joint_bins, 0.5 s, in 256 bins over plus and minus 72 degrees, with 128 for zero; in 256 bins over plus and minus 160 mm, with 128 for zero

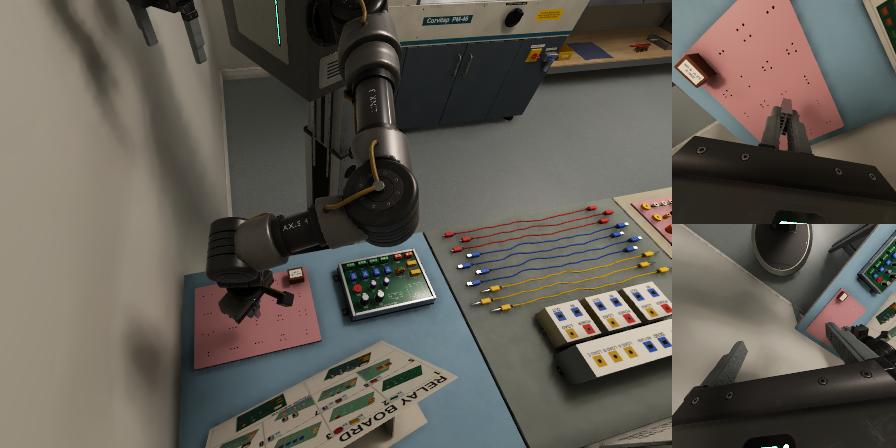R joints 161 -12 -126 107 -14 51 -156, 356 61 513, 0 0 -100, -34 94 0, 110. L joints 70 55 -92 93 -69 -10 53, 486 401 104, 3 -7 -100, 96 29 1, 11. Torso joints 923. Camera 560 717 813, -43 -42 -80, -74 67 5

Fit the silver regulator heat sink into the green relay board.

128 128 128 128 128 128 128 255 124 153 121 150 133 126 48 18 128
